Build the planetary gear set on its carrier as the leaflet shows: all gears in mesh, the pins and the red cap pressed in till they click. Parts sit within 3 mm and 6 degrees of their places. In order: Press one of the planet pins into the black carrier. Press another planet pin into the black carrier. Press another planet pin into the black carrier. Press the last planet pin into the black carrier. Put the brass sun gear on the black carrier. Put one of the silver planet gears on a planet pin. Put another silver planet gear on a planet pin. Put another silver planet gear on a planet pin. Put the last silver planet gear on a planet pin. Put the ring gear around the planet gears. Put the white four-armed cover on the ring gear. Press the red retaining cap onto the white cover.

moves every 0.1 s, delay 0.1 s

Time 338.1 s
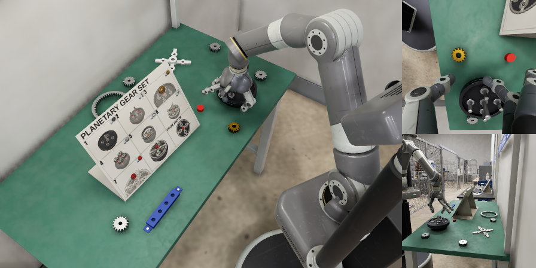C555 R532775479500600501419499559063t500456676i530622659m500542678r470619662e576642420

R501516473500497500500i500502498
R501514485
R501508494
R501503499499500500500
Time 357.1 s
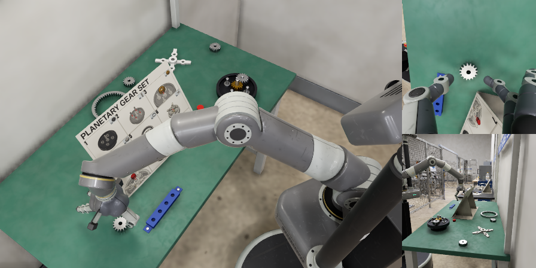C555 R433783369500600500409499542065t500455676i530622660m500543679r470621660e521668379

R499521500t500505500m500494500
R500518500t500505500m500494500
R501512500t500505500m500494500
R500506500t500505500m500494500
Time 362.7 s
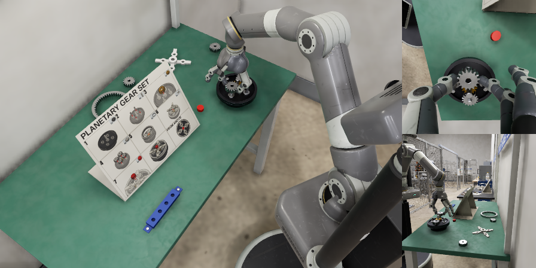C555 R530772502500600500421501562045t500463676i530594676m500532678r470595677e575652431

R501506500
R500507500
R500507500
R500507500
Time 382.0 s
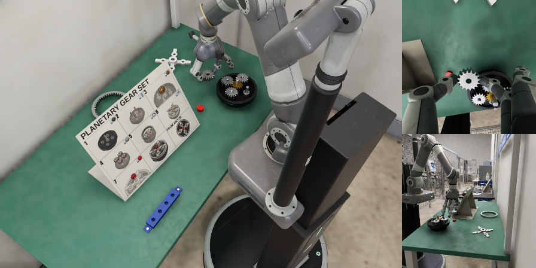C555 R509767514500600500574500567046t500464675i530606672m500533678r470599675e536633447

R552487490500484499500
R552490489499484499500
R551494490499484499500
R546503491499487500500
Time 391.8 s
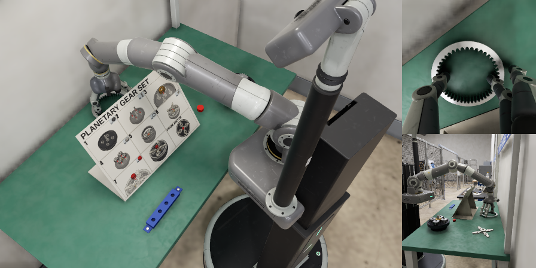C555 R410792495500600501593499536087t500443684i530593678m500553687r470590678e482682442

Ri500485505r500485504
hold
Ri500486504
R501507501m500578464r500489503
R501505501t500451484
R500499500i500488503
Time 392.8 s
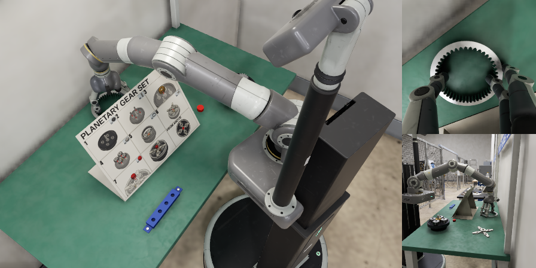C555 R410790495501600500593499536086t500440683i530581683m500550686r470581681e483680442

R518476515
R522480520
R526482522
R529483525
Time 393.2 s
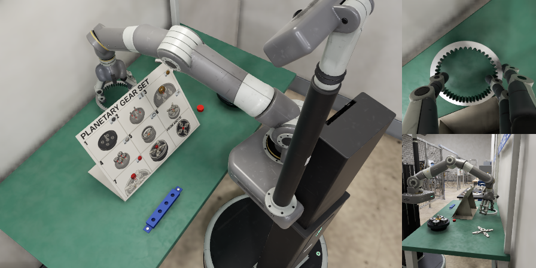C555 R417781501500600500593500536086t500440683i530581683m500550687r470580681e488672444

R531484526
R532485527
R532486527
R532487526500501500500
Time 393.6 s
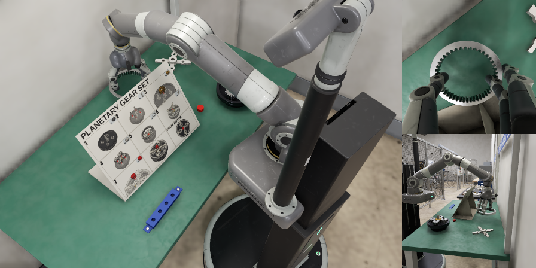C555 R431775513500600500593500536086t500440683i530581683m500550687r470580681e494665448

R533488525500502500500
R535488523500502500500
R537488520500502500500
R539488516500502500500
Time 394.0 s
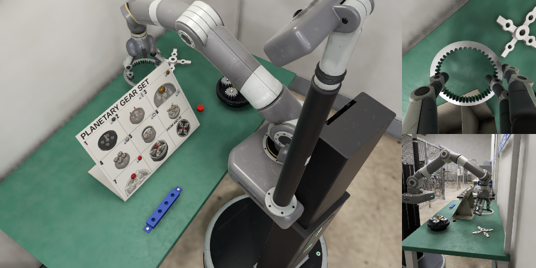C555 R445771524499600500594501535086t500440683i530581683m500550687r470580681e501660453

R540488513500502499500e520484505
R541488510500502499500
R542489506500502500500
R542489502500502500500
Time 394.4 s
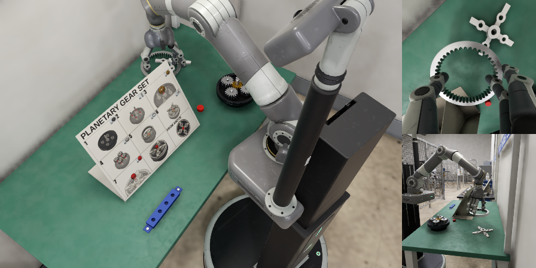C555 R463767530500600500595500532086t500440683i530581683m500550687r470580681e509653455

R542490499500502500500
R542490497500502500500
R542491494
R542491491500502499500
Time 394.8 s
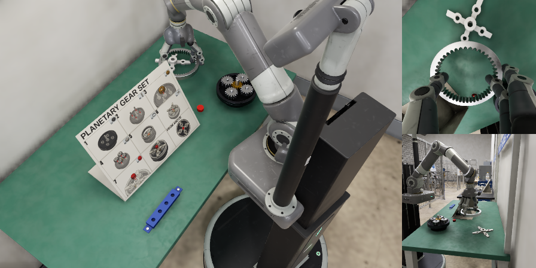C555 R481765530499600500596501529086t500440683i530581683m500550687r470580681e518645453

R541492489
R540492487499502500500
R541492486499502500500
R541493486500502499500
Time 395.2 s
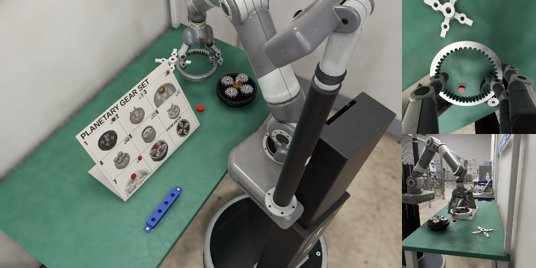C555 R499762526499600500596501527086t500440683i530581683m500550687r470580681e528638449

R540495485500502499500
R539496485
R540497485500502500500
R540500486
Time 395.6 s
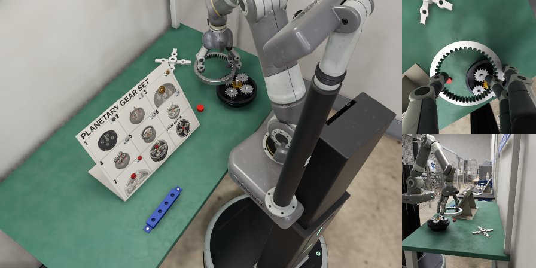C555 R517761519500600500597500525086t500440683i530581683m500550687r470580681e538632443

R538503486499501500500
R531508488
R525512491
R515513495
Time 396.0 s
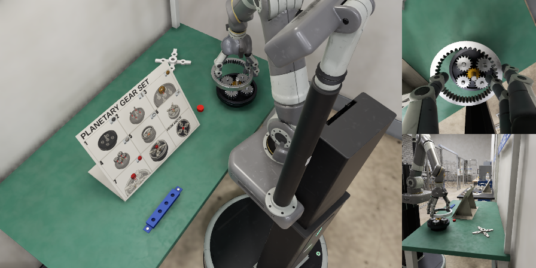C555 R533764513499600500597501523087t500440683i530581683m500550687r470580681e545629441

R507511498
R502506499
R500500499
hold
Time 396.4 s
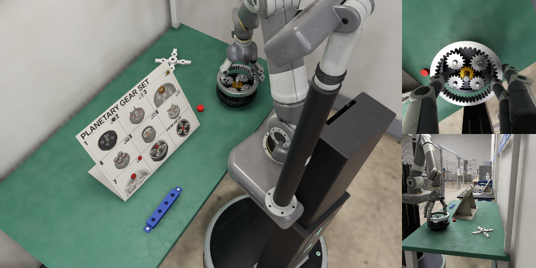C555 R538770512500600500597500523087t500440683i530581683m500550687r470580681e544630444

hold
hold
hold
R500500499501501500500
R500503499502501499500
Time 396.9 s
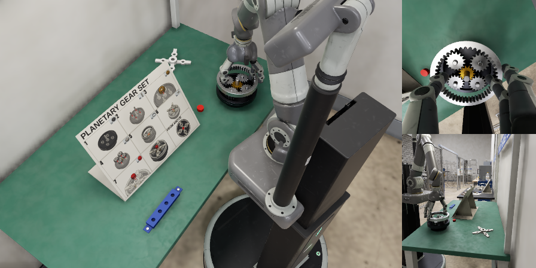C555 R538770512500600500597500523087t500440683i530581683m500550687r470580681e544630444

R500504499
R500503500
R501503500
R501504500
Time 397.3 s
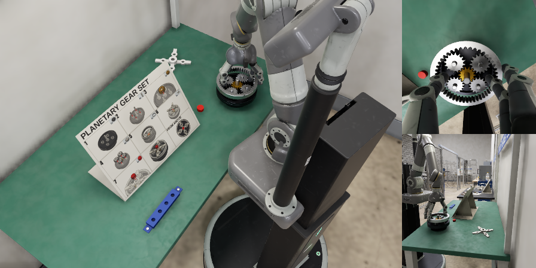C555 R537773512501600502598499522087t500440683i530581683m500550687r470580681e542630445

R500505499
R500505499
R500504500
R500504500
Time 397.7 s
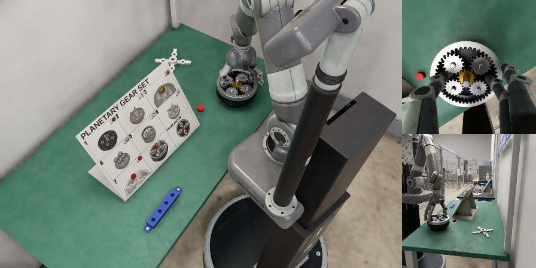C555 R538776512501600501598499522087t500439683i530581683m500550686r470580681e541632447

R500503500
R500502500
R500502500
hold
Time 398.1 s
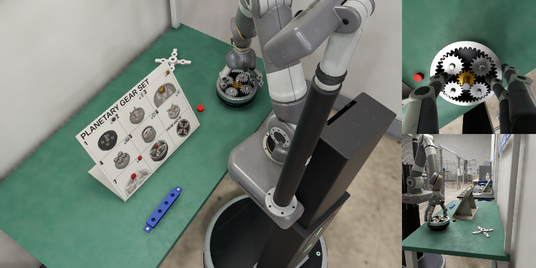C555 R538778512501600502598499522087t500439683i530581683m500550686r470580681e540632448

hold
Rt500490496i500506498m500506498r500506499
Ri500515494r500515495
Ri500515494m500506498r500515494
R499502500t500490497i500514493m500506498r500514494
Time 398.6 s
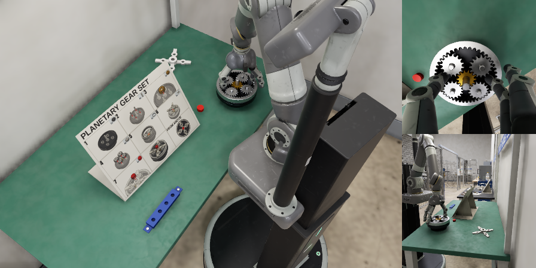C555 R538778512501600502598498522086t500439681i530590680m500548685r470590678e540632448

Ri500510495m500506498
Rt500490497m500506498
Rt500490497m500506498r500504498
hold
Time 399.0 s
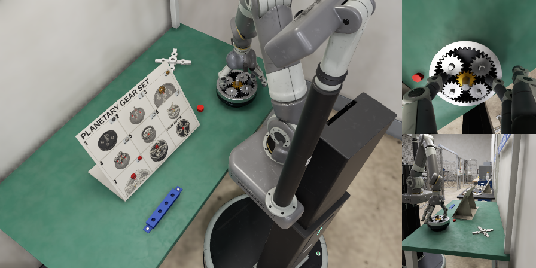C555 R538778512501600502598499522086t500438679i530602674m500547683r470600674e540633448

hold
hold
hold
hold
R500488500499500501500t500502498i500520485m500492497r500522484
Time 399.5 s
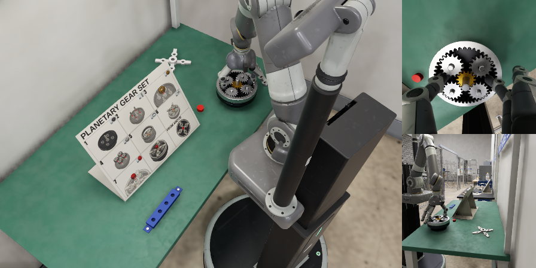C555 R538778512501600502598498522086t500438678i530603674m500547682r470602673e540633448

R498476502499500502500t500510498i500522483m500491497
R488475509499499501500t500512498m500493497
R475479517499496500500t500511499m500496499
R464488526499493500500t500510499
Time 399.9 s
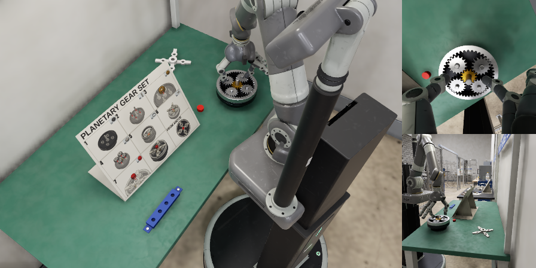C555 R534769515500600501597500523070t500446676i530623658m500540678r470623658e542630445

R459496529499492500500t500511500m500499500
R459501530500492500500t500504499i500499501m500492498r500500501
R458503531500491500500t500512498i500494505m500478494r500497503
R458504530500491501500t500501500i500501500m500501500r500500501
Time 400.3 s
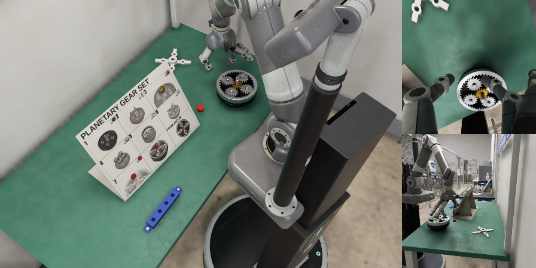C555 R516768528501600500594499535055t500455676i530624657m500534677r470625657e534636451

R458506530501491501500t500502501m500509502
R459506531501492501500t500500501r500505496
R459506531501492501500r500503497
R459508530501491501500
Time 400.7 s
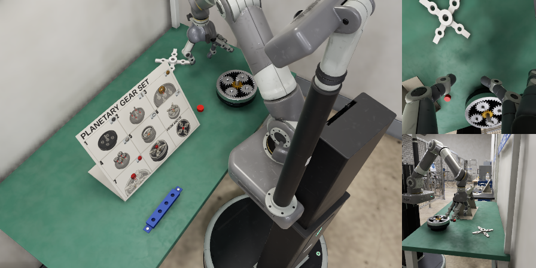C555 R498770541501600500588500547055t500459676i530625657m500538678r470624658e524646461

R459509530501491501500
R459510530500491501500
R460511530500492500500
R464513527501493500500
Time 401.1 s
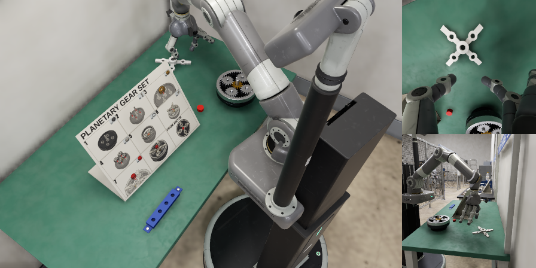C555 R480774554501600499581500559056t500459676i530625657m500538678r470625657e515661471

R470515522501495501500
R481516515501497501500
R491515508
R497508503
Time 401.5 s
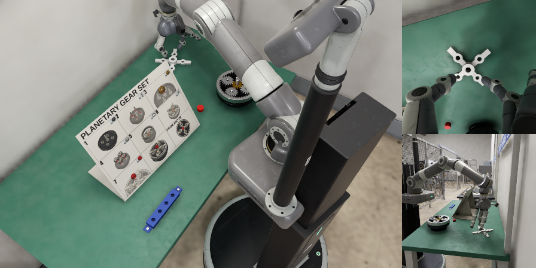C555 R468781563501600499577500564056t500459676i530625657m500538678r470625657e510677480

hold
hold
hold
R500507500500500501500t500504500m500496500
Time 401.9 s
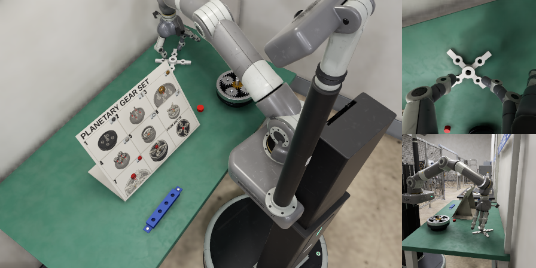C555 R468782563500600500577500564056t500459676i530625657m500538678r470625657e509679480

R501515499t500505500m500495500
R501520500t500505500m500495500
R500521500t500505500m500495500
R500518500t500505500m500495500
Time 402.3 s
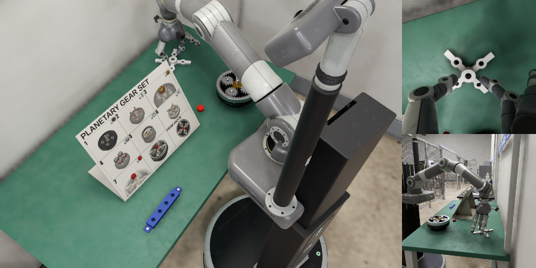C555 R468789563500600500577500564047t500464676i530625657m500534678r470625657e509681481

R501513500t500505500m500495500
R501506500t500505500m500495500
R500501500t500505500m500495500
Rt500499500m500495500
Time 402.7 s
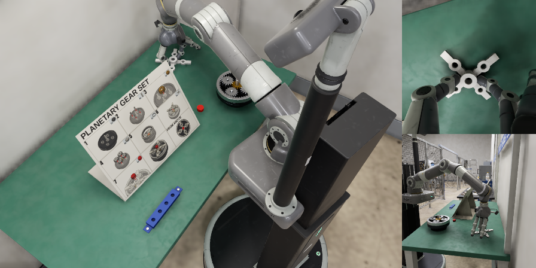C555 R468793563500600500577500564035t500469676i530625657m500528678r470625657e509684482

Rt500502499i500499501m500496499r500499501
R500500500t500506498i500495504m500491497r500495504
Rt500511497i500493506m500487495r500493506
Ri500492506m500487495r500492506
Rt500511497i500492506m500486495r500492506
R500498500i500492506m500486496r500492506
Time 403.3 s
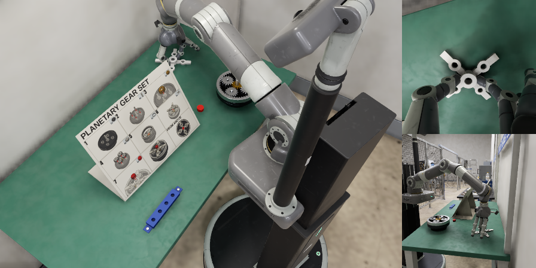C555 R468793563500600500577500564032t500470676i530618662m500526678r470618662e509684482

R501489500i500492505r500492505
R503478498i500492505r500492505
R512469491501503500500i500492505r500492505
R522466483500505500500i500492505r500492505
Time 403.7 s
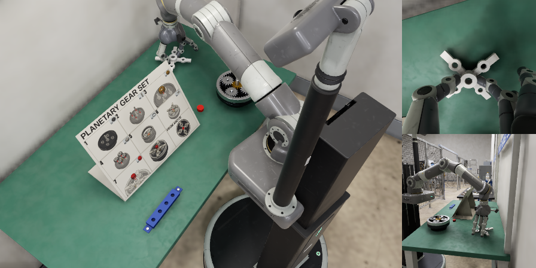C555 R469789563499600500577500564032t500471676i530608669m500526678r470608669e509680481

R531468476500507500500i500492505r500492505
R536474473499508499500i500493503r500492504
R539480471499508499500
R540483470499508499500
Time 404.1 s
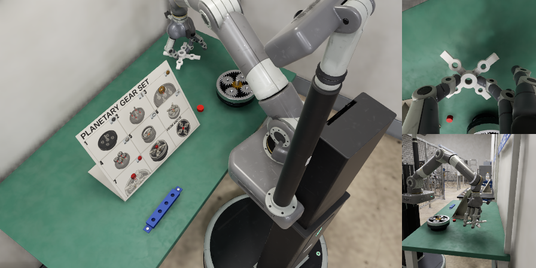C555 R481776553499600501583500556032t500471676i530599675m500526678r470599675e515661471

R541485469499508499500i500498501r500498501
R541486469499508500500
R541488469499509500500
R541488470499509499500
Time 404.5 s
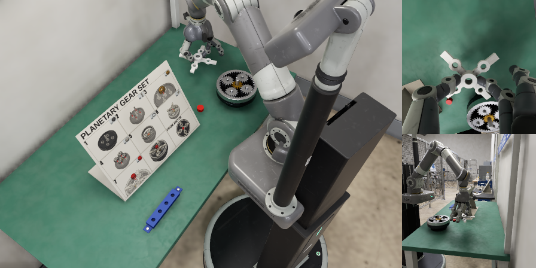C555 R499769540499600501589500545032t500471676i530595676m500526678r470595676e524646460

R541489470499508499500
R541490469499508499500
R543491469499508499500
R542492469499508499500
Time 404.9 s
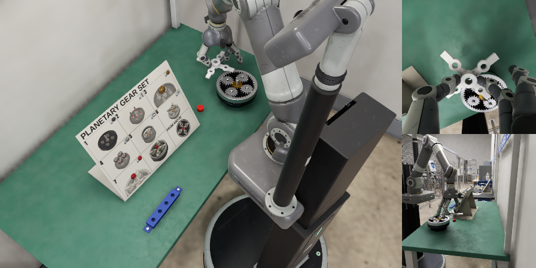C555 R517764526499600501594501534032t500471676i530595676m500526678r470595677e535635449

R538497472499507499500
R532501476499505499500
R522507484
R512510491
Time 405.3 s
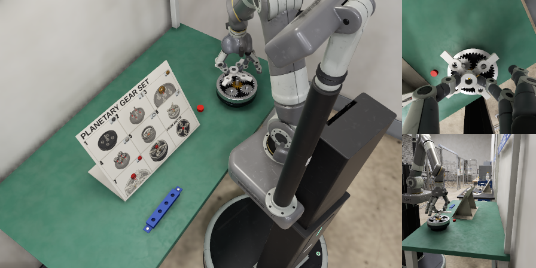C555 R534763514499600501597501524032t500471676i530595676m500526678r470595677e545628440

R505508497500501499500
hold
hold
hold
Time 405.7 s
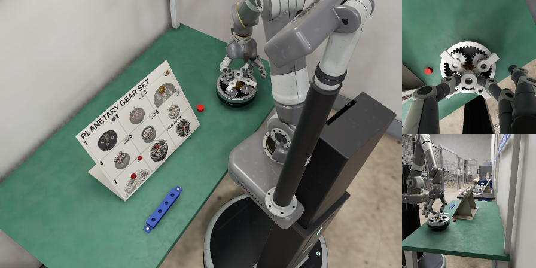C555 R537766512500600501597500523032t500471676i530595676m500526678r470595677e546628440

R499502501
R498504500
R498505500
R499505500
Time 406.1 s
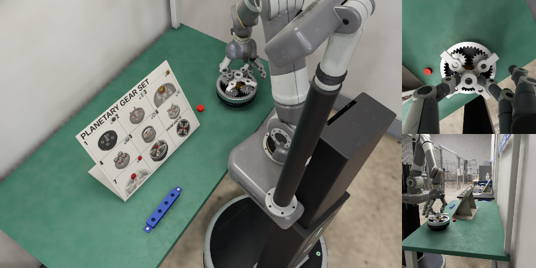C555 R536767512500600501597500523032t500471676i530595676m500526678r470595677e545629441

R500508500
R500511500
R500511500
R500509500
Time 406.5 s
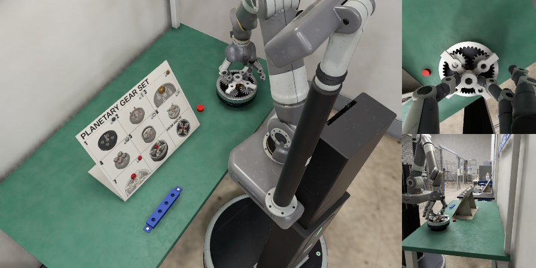C555 R536770512500600501597500523032t500471675i530595676m500526678r470595677e543630443

R500507500
R500507500
R500505500
R500504500
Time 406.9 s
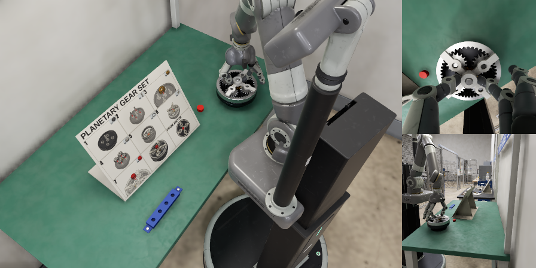C555 R536774512500600501597500523032t500471675i530595676m500527678r470595677e541631445

R500503500
hold
hold
R500499500t500506498m500488496
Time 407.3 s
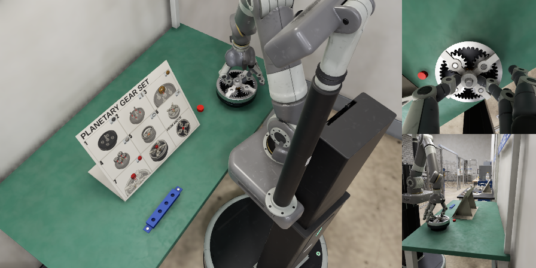C555 R536775512500600501597500523032t500471675i530595676m500526678r470595677e541632446

Rt500502500m500496499
R500498500t500499500m500501500
R499496500499500500500t500498500m500502500
R500489501498500500500t500497500m500503500
R499480501497500499500t500496500m500504500
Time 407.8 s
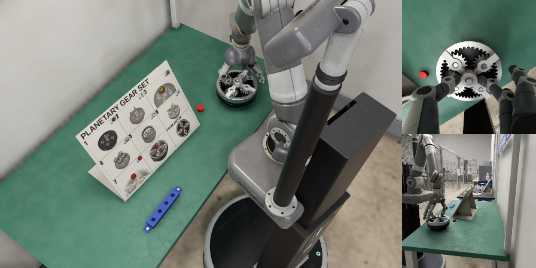C555 R536774512500600500597500522037t500469676i530595676m500529678r470595677e541631446

R496469499496504499500t500496500i500515492m500505500r500515492
R491463496496509499500i500517491r500519489
R481468491498513500500t500498500i500519488r500518489
R472479486499516500500i500516489r500516489
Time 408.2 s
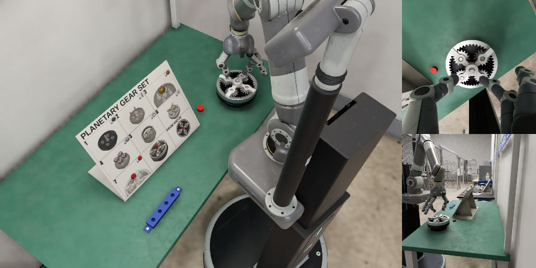C555 R533760511501600495599500513045t500465676i530609669m500534678r470609669e545628440

R466491484499517500500t500499500i500512490r500512491
R464499483499517500500i500507494
R464505483499517500500i500503497r500504497
R465509483500517500500
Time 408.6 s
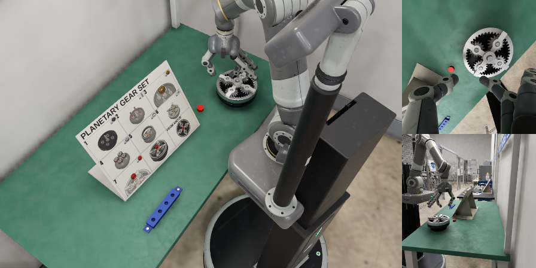C555 R518757503499600495599500487047t500464676i530620661m500534678r470623658e545627434

R467515484500516500500
R469520485500516501500i500505496r500502498
R475527487500517501500
R481532490500517500500i500503497
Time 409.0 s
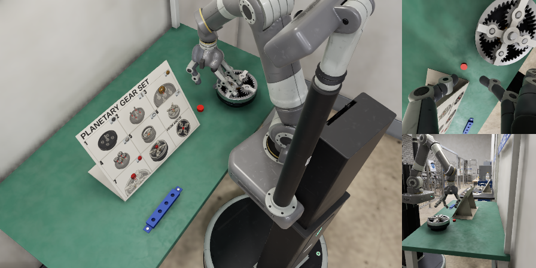C555 R504764496498600495593500462047t500464676i530623658m500534678r470623659e537629433

R487534494500515500500
R493533497500512501500
R498527498501507501500
R501519499501503501500
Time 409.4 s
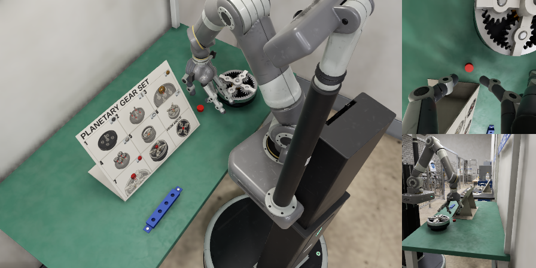C555 R499779494498600495582499443047t500464676i530625657m500534678r470623659e525635437

R501509500
hold
hold
hold
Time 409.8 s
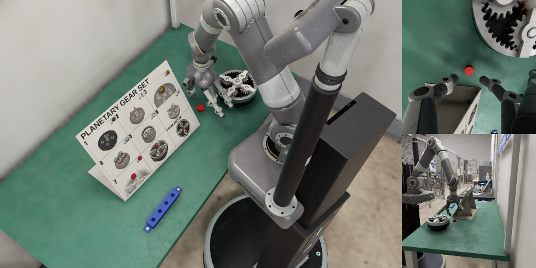C555 R499782494497600496582500442047t500464676i530625657m500534678r470623659e523637439

R500507500t500504500m500495500r500502498
R501514499t500505500m500494500e495505510
R501519499
R501521499t500505500m500494500
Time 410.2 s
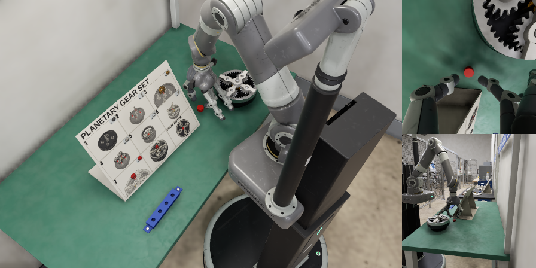C555 R499786494497600496582500442039t500467676i530625657m500530678r470622659e522638441

R500518500t500505500m500494500
R500512500t500505500m500494500
R500505500t500505500m500494500
Rt500505500m500494500
